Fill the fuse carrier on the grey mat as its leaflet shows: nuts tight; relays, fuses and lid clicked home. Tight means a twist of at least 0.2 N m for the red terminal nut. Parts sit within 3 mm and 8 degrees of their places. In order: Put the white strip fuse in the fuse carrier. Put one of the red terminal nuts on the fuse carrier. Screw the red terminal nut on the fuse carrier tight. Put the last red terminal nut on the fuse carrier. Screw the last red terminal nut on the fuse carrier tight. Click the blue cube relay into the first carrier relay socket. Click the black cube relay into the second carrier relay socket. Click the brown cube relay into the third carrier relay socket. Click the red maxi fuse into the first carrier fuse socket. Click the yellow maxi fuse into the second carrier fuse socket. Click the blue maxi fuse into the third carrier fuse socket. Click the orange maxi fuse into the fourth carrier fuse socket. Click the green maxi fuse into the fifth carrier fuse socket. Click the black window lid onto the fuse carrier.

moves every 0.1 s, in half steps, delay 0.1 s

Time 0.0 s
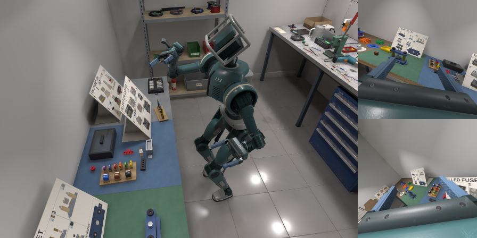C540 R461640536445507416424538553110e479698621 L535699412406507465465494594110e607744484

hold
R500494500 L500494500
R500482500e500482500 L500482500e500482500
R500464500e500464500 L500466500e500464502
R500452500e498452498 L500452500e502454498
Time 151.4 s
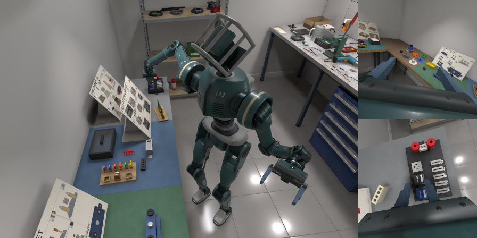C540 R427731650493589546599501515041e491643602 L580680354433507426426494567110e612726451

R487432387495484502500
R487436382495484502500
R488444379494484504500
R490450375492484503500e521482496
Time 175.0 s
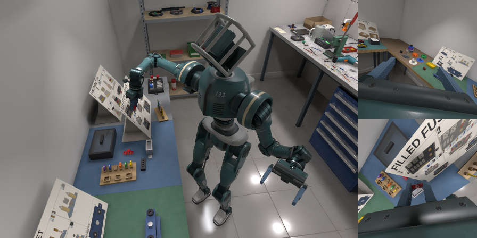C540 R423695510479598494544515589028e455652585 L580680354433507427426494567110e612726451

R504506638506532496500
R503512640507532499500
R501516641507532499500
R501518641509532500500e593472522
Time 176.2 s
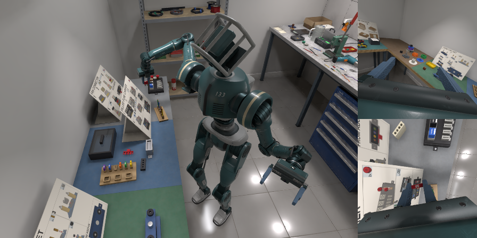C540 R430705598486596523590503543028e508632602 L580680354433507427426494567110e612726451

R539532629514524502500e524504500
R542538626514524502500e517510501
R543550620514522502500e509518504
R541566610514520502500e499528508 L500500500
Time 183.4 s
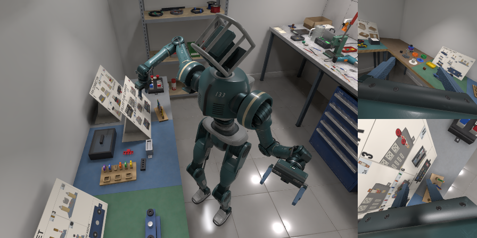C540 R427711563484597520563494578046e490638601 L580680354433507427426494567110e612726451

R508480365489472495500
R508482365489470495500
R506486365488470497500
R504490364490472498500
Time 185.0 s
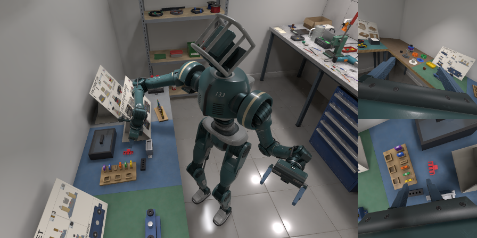C540 R421723455462592492490505599046e432675534 L580680354433507427426494567110e612726451

R486570457502492510500
R493554477500494504500
R496530494
hold
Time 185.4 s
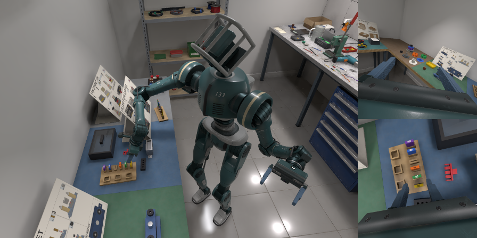C540 R418738444456589491483502599046e434682523 L580680354433507427426494567110e612726451

hold
hold
R502520501502500501500
R504540502504500502500
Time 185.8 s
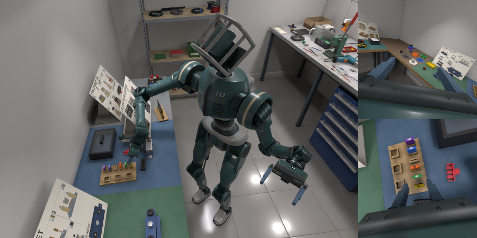C540 R418739444456589491483502599046e434682523 L580680354433507427426494567110e612726451

R502548501504500502500
R500542500
R500526500
hold
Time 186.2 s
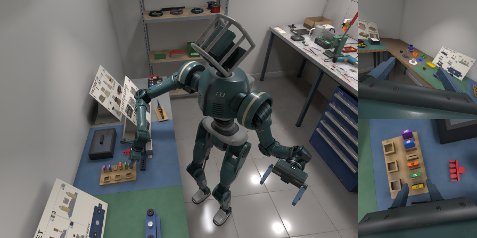C540 R419748444455589492483500599046e436686522 L580680354433507427426494567110e612726451

hold
R500498500500500500474
hold
hold
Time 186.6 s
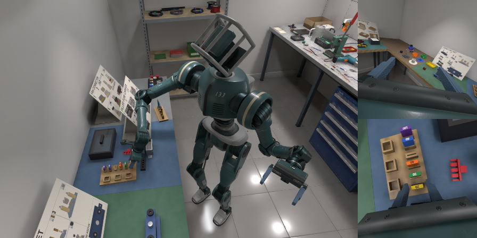C540 R419749444455589492483500599040e436687522 L580680354433507427426494567110e612726451

hold
hold
hold
R500500500500500500491
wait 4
R502478501
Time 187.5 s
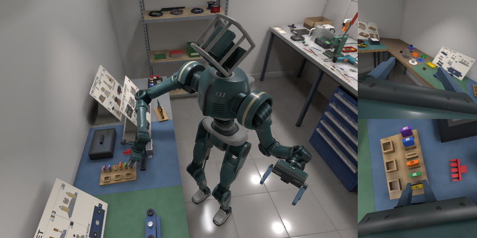C540 R419749444455589492483500599028e436686522 L580680354433507427426494567110e612726451

R501454503
R501428512496504498500
R506414525494506493500e484462535
R508400545488512488500e484454561
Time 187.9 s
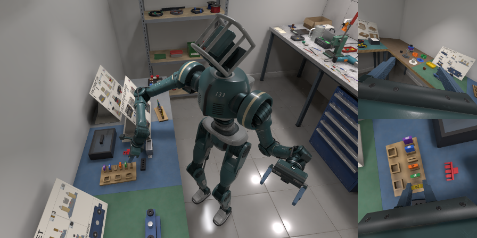C540 R419738446456589491484502599028e434683524 L580680354433507427426494567110e612726451

R513396565483516484500e489454578
R515400579480522480500e497454595
R518404587481524478500
R519412594480526476500
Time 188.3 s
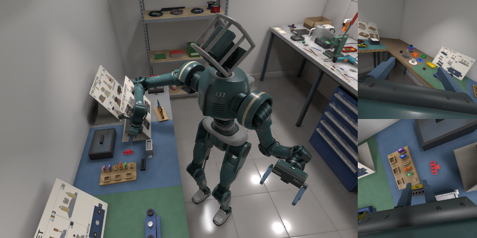C540 R422716460465592485498515599028e432674539 L580680354433507427426494567110e612726451

R520422603481528474500
R517434613483530475500
R517448619487532475500
R516464626493532477500
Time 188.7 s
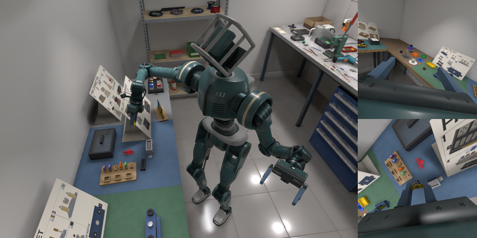C540 R426701482477595479522526594028e439664564 L580680354433507427426494567110e612726451

R516480632498534479500
R514498635503534484500
R512510635507534485500
R508522635509532489500e609450564
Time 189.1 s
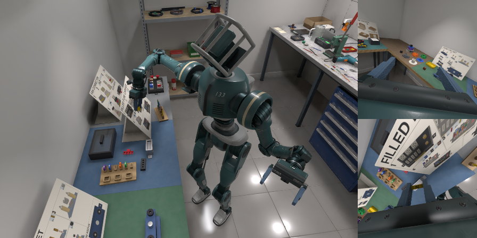C540 R429697509485597483547522585028e458651588 L580680354433507427426494567110e612726451

R506530634512532492500e603458548
R507538632515532496500e597460537
R507544632516530498500e583462520
R505546631518530499500e573464513
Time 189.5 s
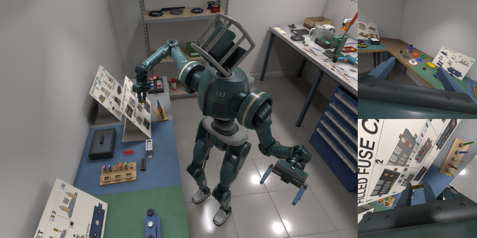C540 R431704537488599494567513573028e481641599 L580680354433507427426494567110e612726451

R505546631518530499500e562470508
R507546630519528502500e555476505
R509544631518528504500
R509538631518528504500
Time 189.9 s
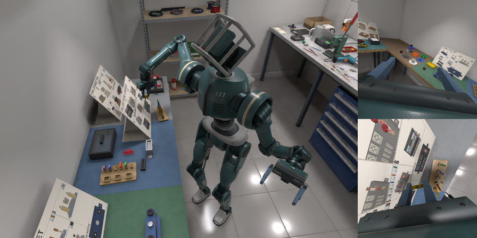C540 R432714565488599509581505559028e495634601 L580680354433507427426494567110e612726451

R511534632516526503500
R512530635516526503500e529492500
R514526635516526503500e526496501
R517518634516524503500e522500501
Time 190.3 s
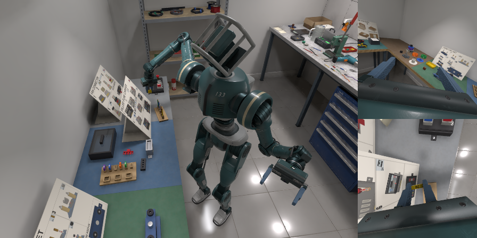C540 R435721593489597523591501542028e503631601 L580680354433507427426494567110e612726451

R521512634516522503500e522500501
R522506632514522504500e517502501
R524502633514520504500e513504501
R525504634514520502500e505512504
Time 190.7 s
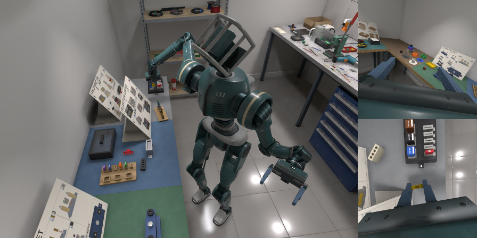C540 R439723622491593535596499526028e507631601 L580680354433507427426494567110e612726451

R525512630513518501500e498518505
R522534613511516500500e485532509
R517552589510512502500
R509556554506506501500
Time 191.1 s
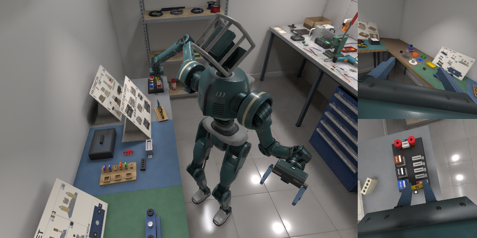C540 R445728647495590543599498514028e506636602 L580680354433507427426494567110e612726451

R502548525504502502500
R499530506502502501500
hold
hold
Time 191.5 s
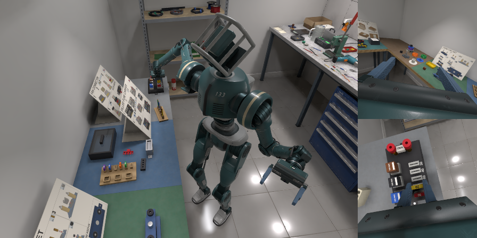C540 R445737653496589546599499511028e502642604 L580680354433507427426494567110e612726451

hold
R498502499
R498506499498500499500
R498510499
R499512497498500499500
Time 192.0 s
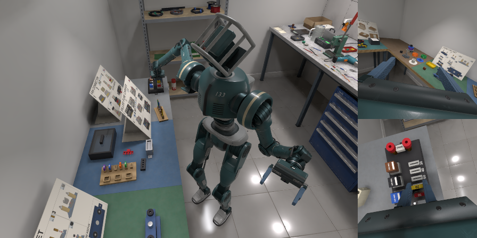C540 R445737653496589545599499511028e502642604 L580680354433507427426494567110e612726451

R499512497
R498512499
R498512499
R500510500
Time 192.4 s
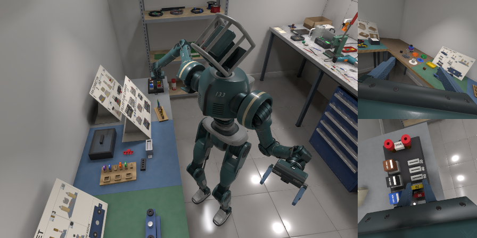C540 R445740652496589544599498512028e500644604 L580680354433507427426494567110e612726451

R500510500
R501512498
R499514497
R499514497
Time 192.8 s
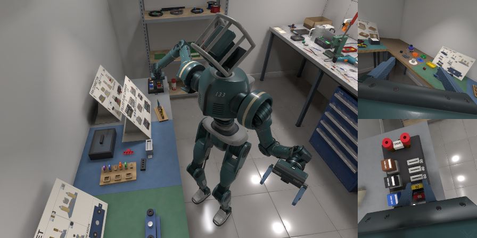C540 R445742653496589545599498512028e500645604 L580680354433507427426494567110e612726451

R499516497
R499520497
R499520497
R499520497
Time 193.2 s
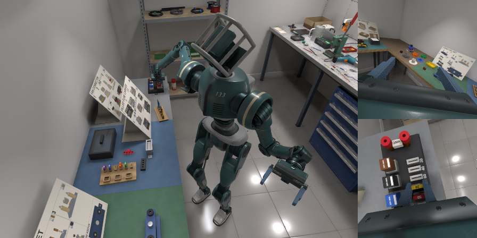C540 R445743653496589545599499512028e499646604 L580681354433507427426494567110e612726451

R499526497
R499530497
R499534497
R499540497e497522501
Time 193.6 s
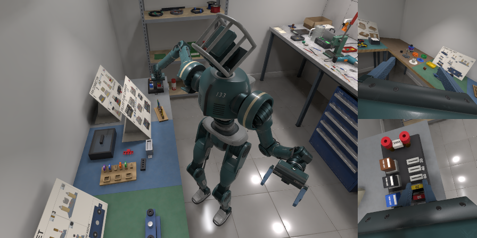C540 R445743653496589546599499512028e498646604 L581681354433507427426494567110e612726451

R497508503498500499500e503498499
R497508501496500498500
hold
hold
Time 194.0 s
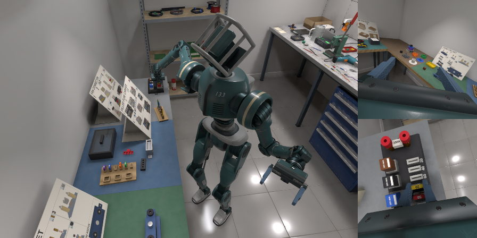C540 R445743653496589545599499512028e499645604 L580681354433507427426494567110e612726451

hold
hold
R499502502
hold
hold
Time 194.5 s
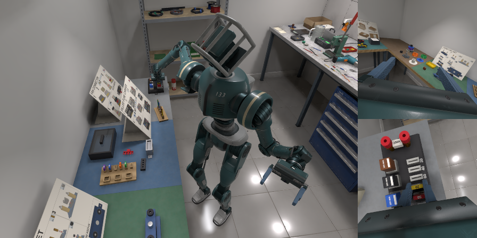C540 R445743653496589545599499512028e499645604 L580680354433507427426494567110e612726451

hold
R500500500
hold
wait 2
R500500500500500500510
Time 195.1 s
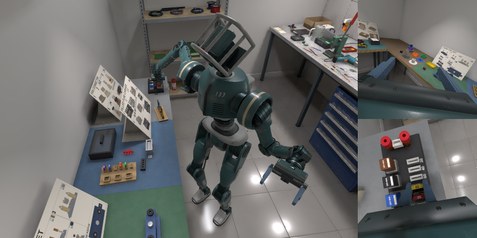C540 R445743653496589545599499512028e499645604 L580680354433507427426494567110e612726451

hold
hold
hold
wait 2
R500482496498500499500
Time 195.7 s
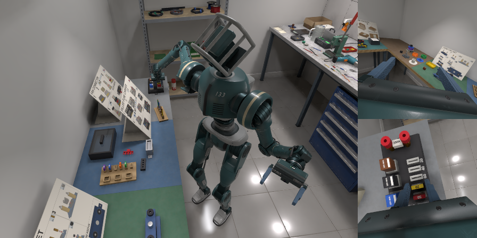C540 R445743653496589545599499512038e499645604 L580680354433507427426494567110e612726451

R497462488
R489446460497496501500
R482440428496494500508
R476436406496494500500e524456491
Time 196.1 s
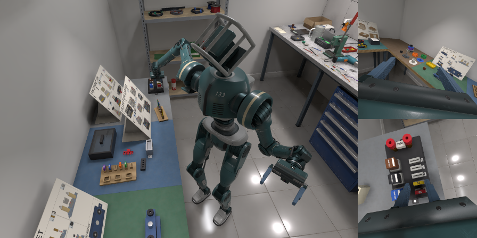C540 R444736649495590544599499513038e501640603 L580680355433507427426494567110e612726451

R473436394495492502500
R472438387495490502500
R473442383493490501500
R474446381492490499500
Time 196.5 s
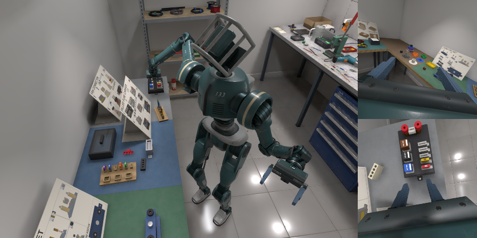C540 R439723628492591541598500519046e505631601 L580680354433507426426494567110e612726451

R478450378492488499500e500486496
R481456375489486500500
R484462374487484499500
R485466371487482499500
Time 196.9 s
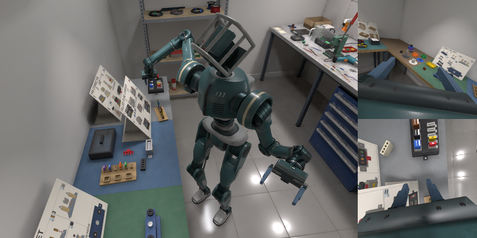C540 R434712602489593535596501527046e505627600 L580680354433507426426494567110e612726451

R486468369487480499500
R491472369486480498500e465518504
R493474368483478499500
R492476365485478500500
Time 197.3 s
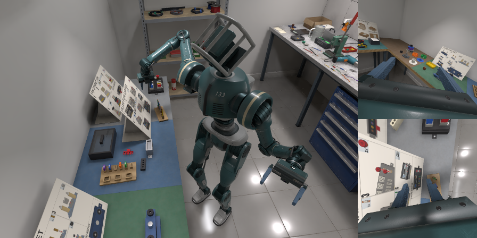C540 R431705575486596525592503540046e499628599 L580680354433507427426494567110e612726451

R492478365485478500500
R495480364484476502500
R497482365484474502500
R497484365484474502500
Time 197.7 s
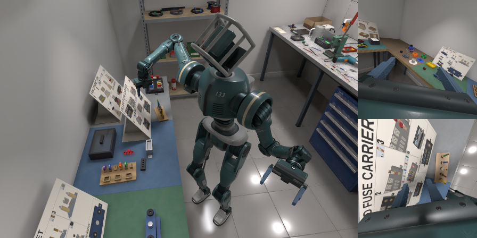C540 R430700546482598511584509554046e485633599 L580680354433507427426494567110e612726451

R494486366486474502500
R492488365487472505500
R491490364486472507500
R486496365488472508500
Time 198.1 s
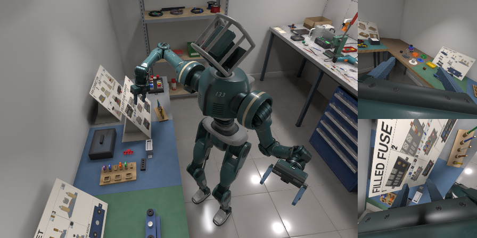C540 R429697518479598498571517568046e463645591 L580680354433507427426494567110e612726451

R482500365491470509500e400590396
R475506366495468511500
R468512370496466514500
R461524375500464515500
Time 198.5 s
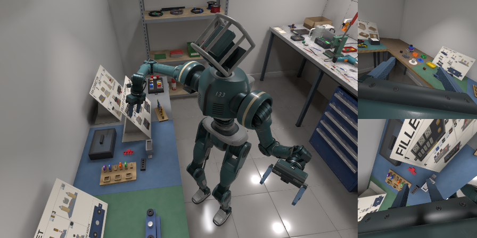C540 R424696490475596486553525581046e442663570 L580680354433507427426494567110e612726451

R453532380505462518500
R443544391512462518500
R434554403515462520500
R426566415519462522500
